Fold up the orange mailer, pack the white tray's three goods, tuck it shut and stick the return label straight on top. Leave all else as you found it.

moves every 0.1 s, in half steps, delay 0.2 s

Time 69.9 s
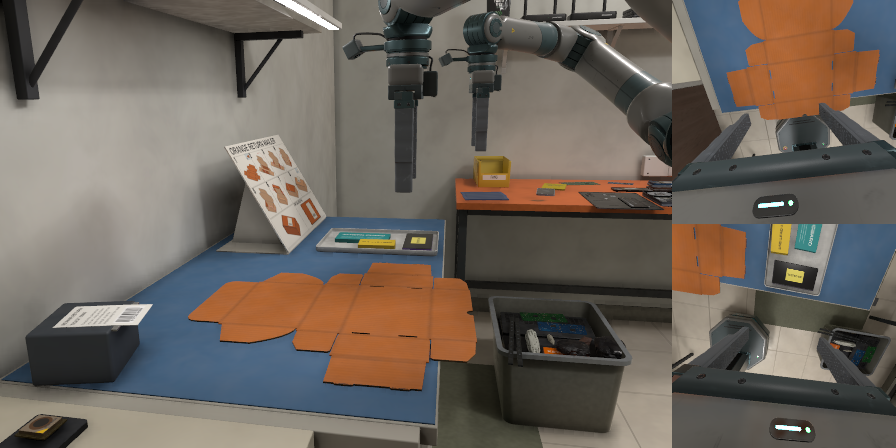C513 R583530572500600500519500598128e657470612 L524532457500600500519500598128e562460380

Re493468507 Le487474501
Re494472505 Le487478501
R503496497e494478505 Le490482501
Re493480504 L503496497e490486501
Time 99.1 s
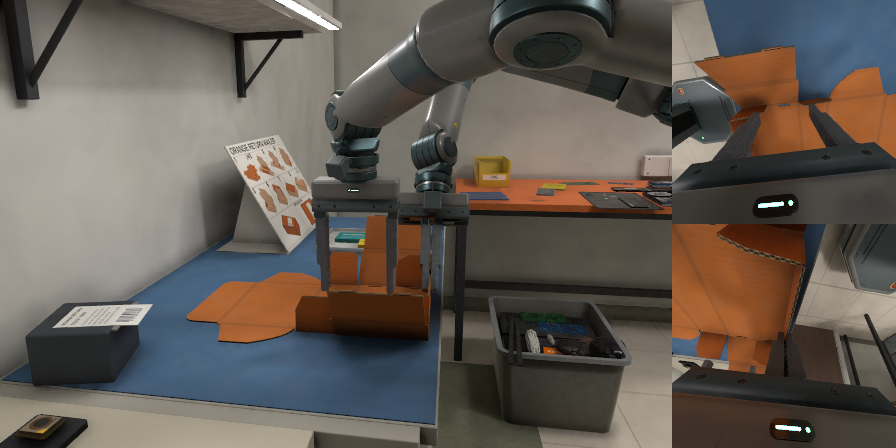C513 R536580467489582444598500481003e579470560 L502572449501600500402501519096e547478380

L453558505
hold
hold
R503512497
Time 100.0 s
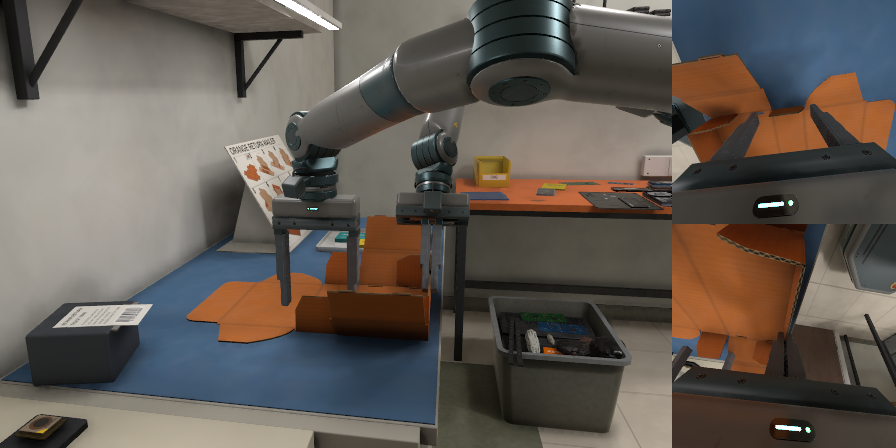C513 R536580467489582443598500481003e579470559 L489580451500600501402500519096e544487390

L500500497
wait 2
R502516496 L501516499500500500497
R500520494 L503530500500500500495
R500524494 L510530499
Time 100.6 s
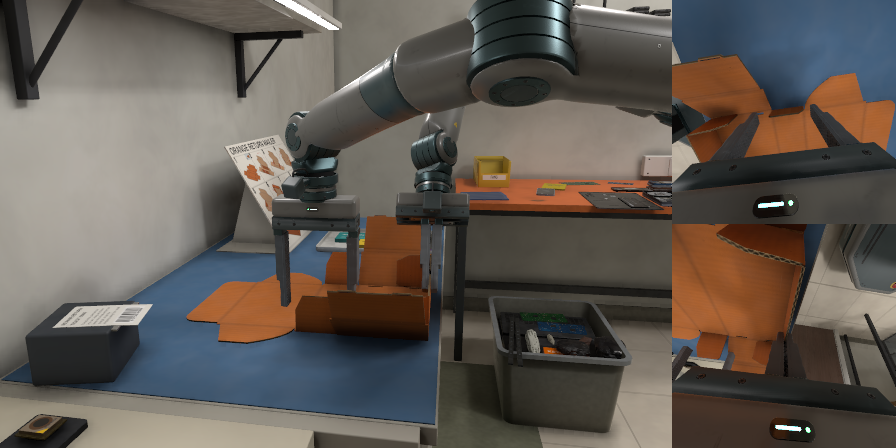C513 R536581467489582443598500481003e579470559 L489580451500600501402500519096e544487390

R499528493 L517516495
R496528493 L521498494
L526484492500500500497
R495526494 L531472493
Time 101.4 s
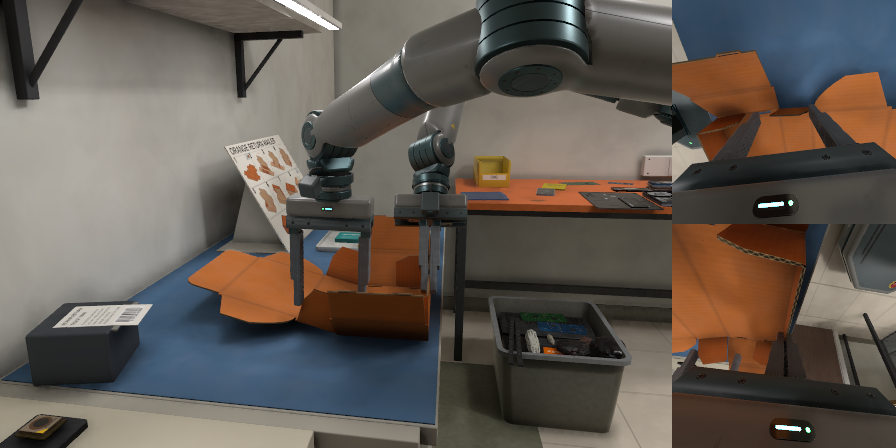C513 R536581467490582443598499481003e578472560 L494579450497600501402497519090e545484386

R502516496 L571484488498500489500
R503510497 L571496491e506484483
R503506497 L570508493497500491503e505492485
R504504499 L564522492500500494500e505496482
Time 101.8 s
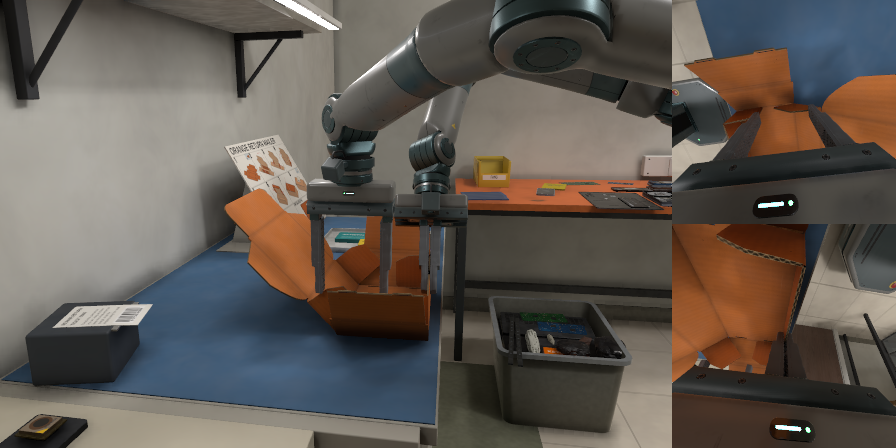C513 R536581467489582443598500481003e578472560 L503573449499600500402499519089e547479381

R503502500 L558534492501500499500
R503500500 L543540490
R503496500501500499523 L526540492499502496492
L514538495
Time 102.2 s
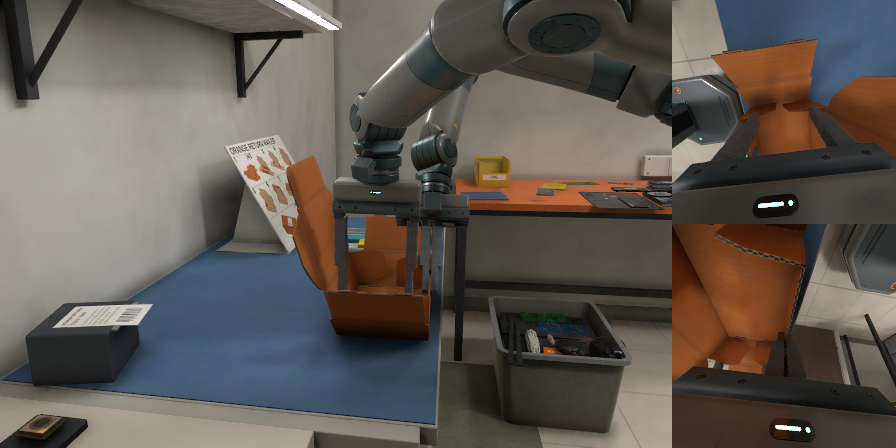C513 R536581467488582444598500481003e578471559 L512574448497600501402497518092e549475377

R500488506500500500507 L507534496497500494484
R503456527500500500500
R509426551501498501500
R508420564504488510500
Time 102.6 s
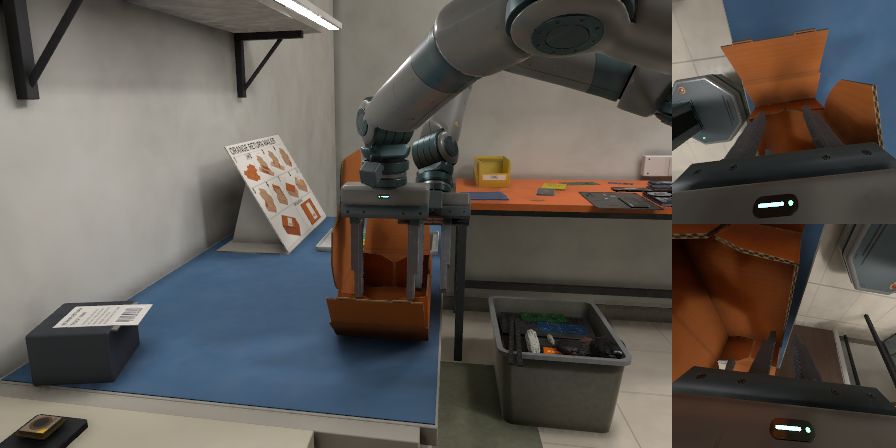C513 R537580467489582444598500481030e579470559 L515575448500600500402500519069e549476376

R505434567506476519500
R499452564509466524500
R496460564512464527500e540494555
R495462562512462530500e541492552
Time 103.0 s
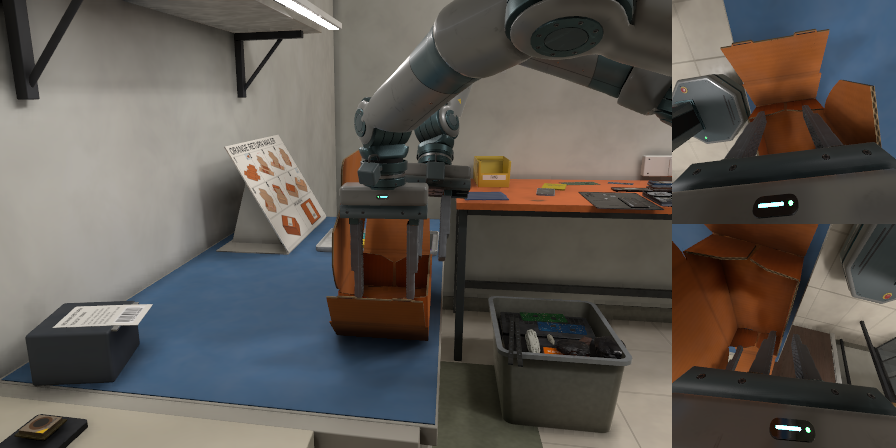C513 R538568477487582445599508488030e586464569 L515575448501600500402501519068e549476376

R495462562512462530500e542494551 L497528497500500503509
R495460559512462530500e543498553
R495462559512462530500e543506553
R494462561512464530500e543508553 L497532497
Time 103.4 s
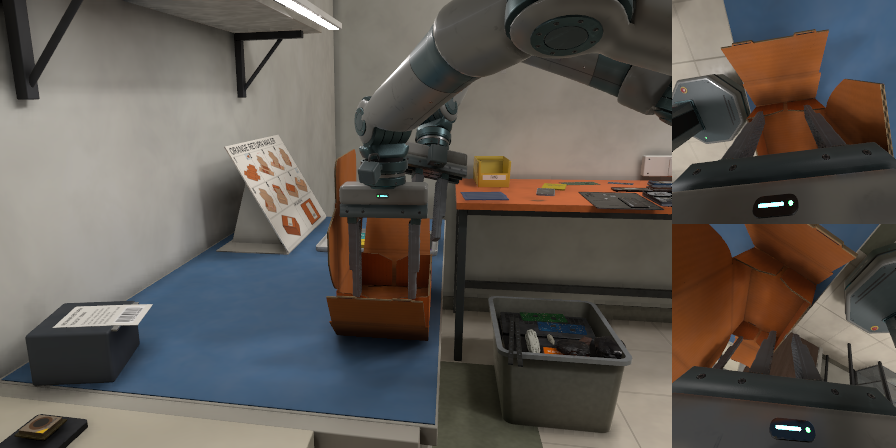C513 R537561488485583447596525511030e593463579 L515575448500600500402500519076e549476376

R493464563512464530500
R491468563512464530500
R489476568514462530500
R486482567514462530500
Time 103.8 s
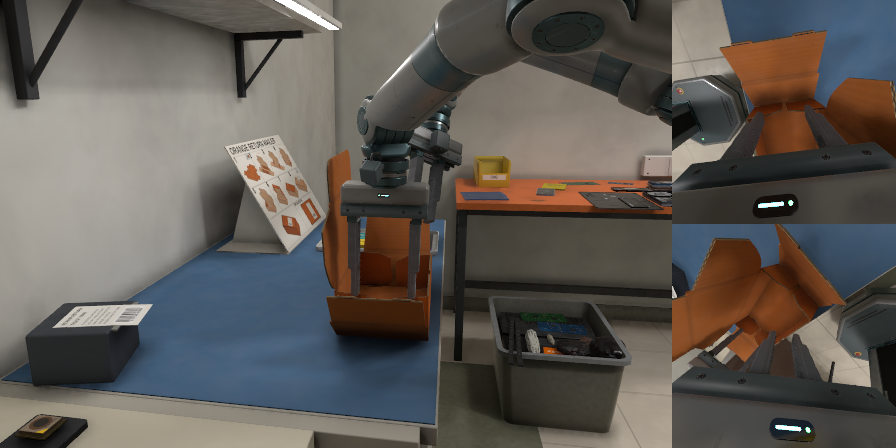C513 R536555498481584449586540532030e601464588 L514575448498600500402498519076e549475376

R485484569512462530500
R485486569512462530500
R485490569512464530500
R488500566512464530500e538532538
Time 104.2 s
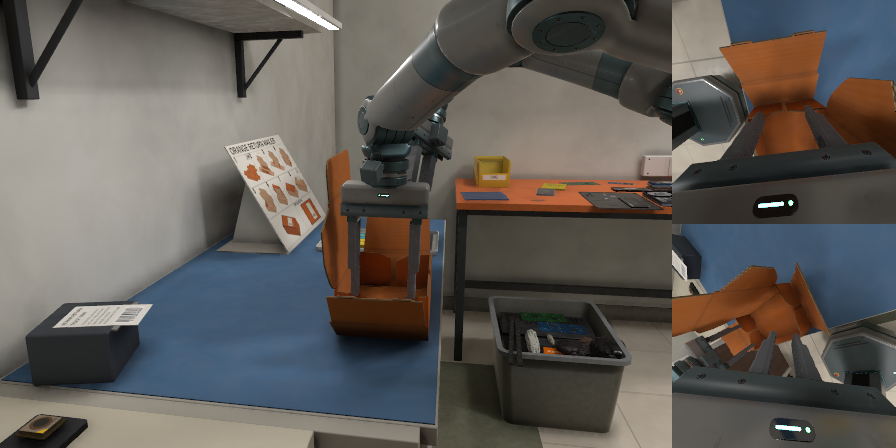C513 R534552509477583450568550553030e608468596 L514575448498600500402498519076e549475376

R491514563512464530500
R494528561512462530500
R495534559512462530500
R495536556513466529500
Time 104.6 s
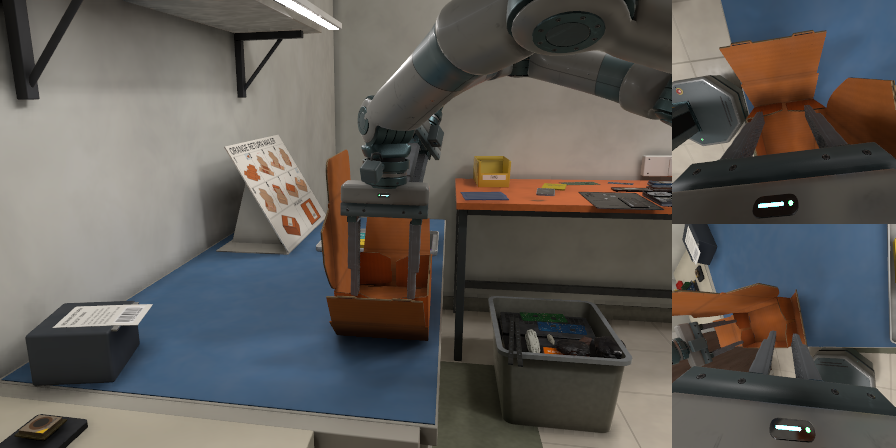C513 R533552521473582450546557568030e615474603 L514575448498600500402498519076e549475376

R495534551510470526500
R496526537508476520500
R498518524507484513500
R498510510504492507500
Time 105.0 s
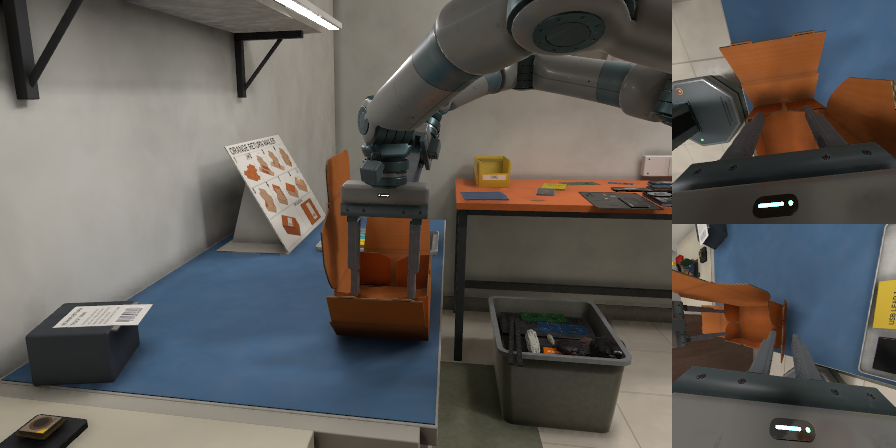C513 R532557530469581449522558578030e620482609 L514575448498600500402498519076e549475376

hold
R499502499
hold
hold
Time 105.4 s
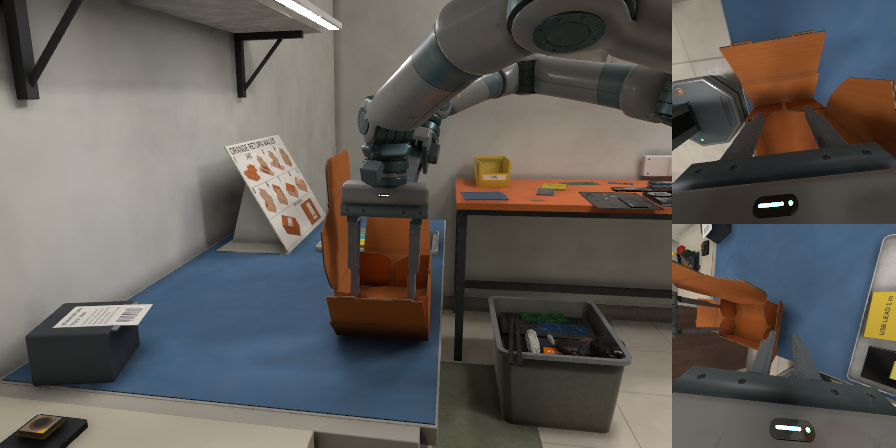C513 R532559532468580449515557581030e622485611 L514575448498600500402498519076e549475376

hold
hold
R494502497
R493502496
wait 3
R499536487e486508494
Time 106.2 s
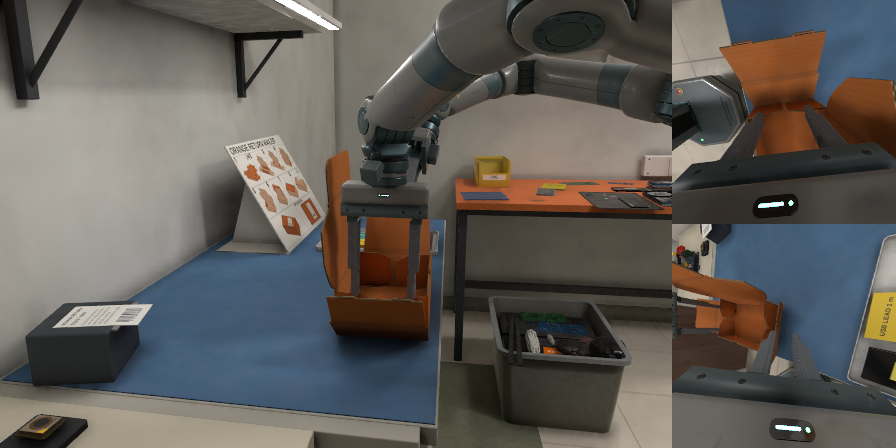C513 R531559532468580449516557581030e621485610 L514575448498600500402498519076e549475376

R497564473499500499500e472518488
R491552446e454506474
R484512424
R482490410501500499500
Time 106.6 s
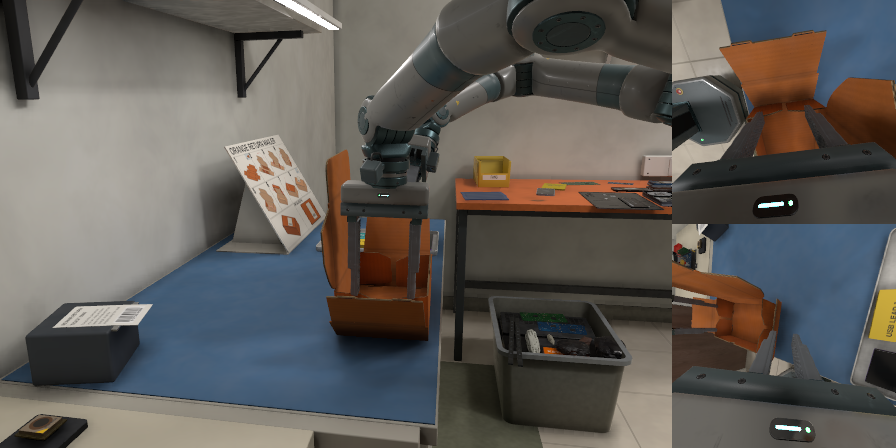C513 R531565530469580449516557580030e620486610 L514575448498600500402498519076e549475376

R482484413
R483490420504500499500
R484494424504500499509
R484510424504500499500e440474444
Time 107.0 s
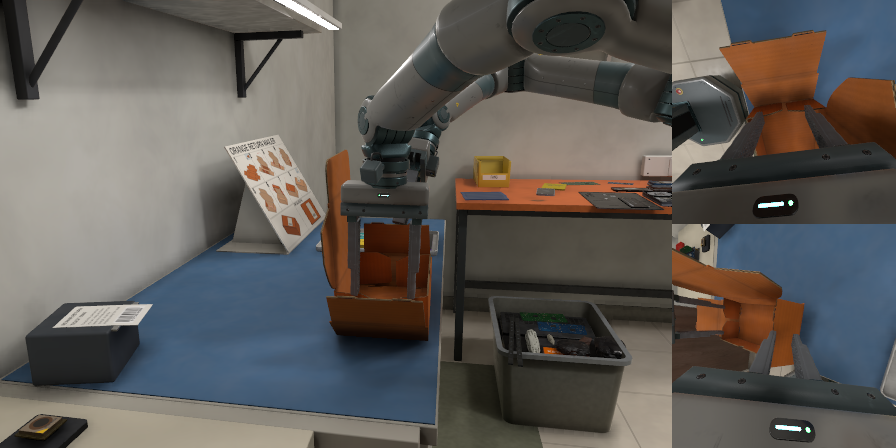C513 R529564517469580449516557580030e611483604 L514575448498600500402498519076e549475376

R484530424506500497517
R486548432513500496500
R488556440519498496513
R492564456527498494500e429488418
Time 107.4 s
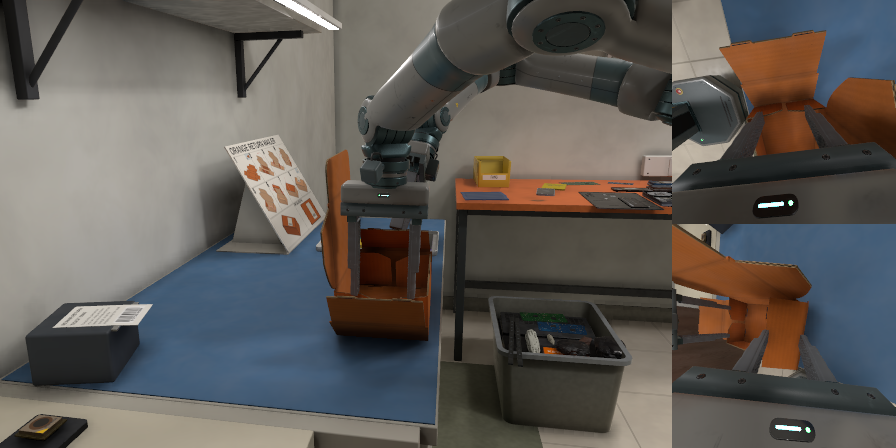C513 R526566504469582451517555582057e602479595 L514575448498600500402498519076e549475376

R491576470534500493497e431506420
R493568487540500493500
R499562499541500492487e442504420
R501554507541500492500e448500420
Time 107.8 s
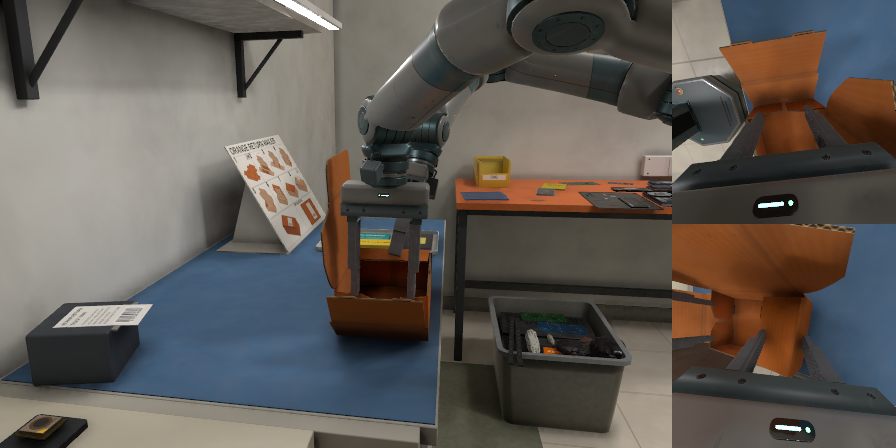C513 R525577498472589465518541589067e591477582 L514575448498600500402498519076e549475376

R501548507539500491490e453500423
R502536514539500491483e461506435
R501524516536500494469e468510445
R502512517533500494500e475510455
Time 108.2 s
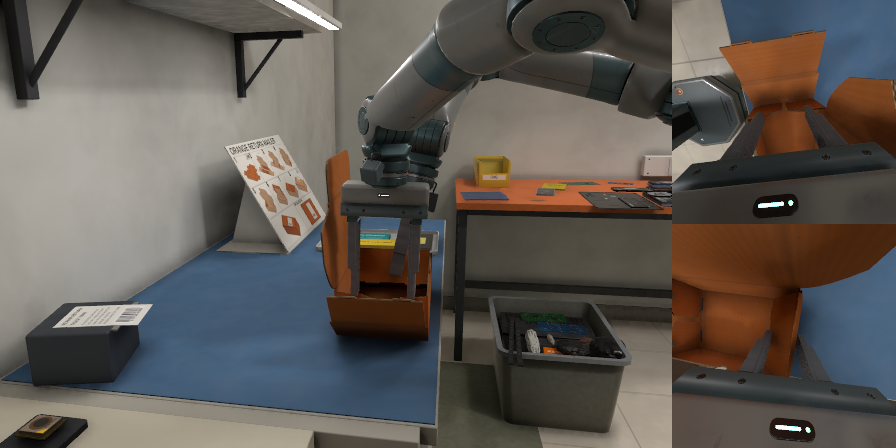C513 R525584500477597488519516597040e582476569 L514575448498600500402498519076e549475376

R501502510526498495490e479500457
R501498507517500495490
R500492506509500497491
R500490503504500499492
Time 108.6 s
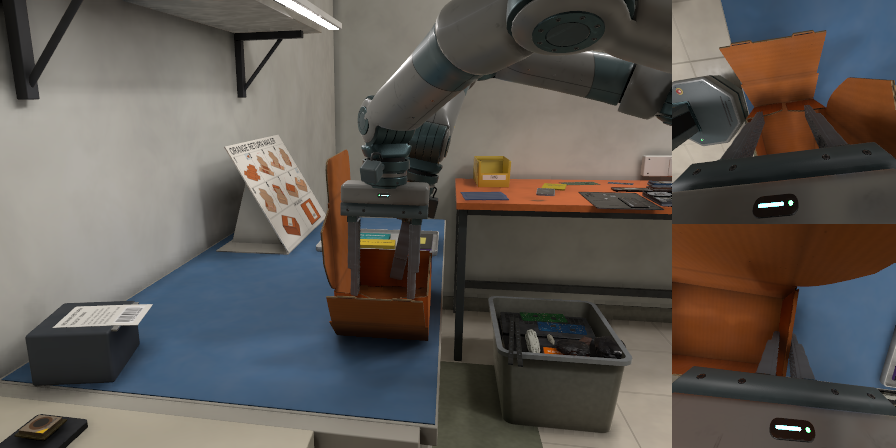C513 R526586503480598506520498598016e578476560 L514575448498600500402498519076e549475376

R499490501504498499493
R499494501504500499494
R500496500504500499494
R500500500501500499494
